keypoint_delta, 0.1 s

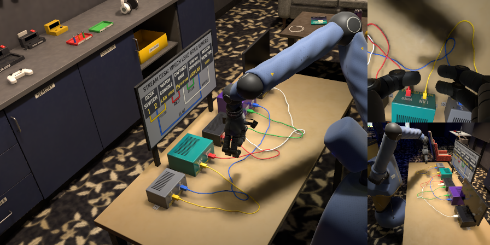R 76 1036 1273, 0 100 6, -48 6 -88, 25, tips 0 -25 159, 15 23 160, -15 23 160. Base. Camera 2022, -7 57 82, 99 13 0

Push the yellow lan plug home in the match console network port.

done
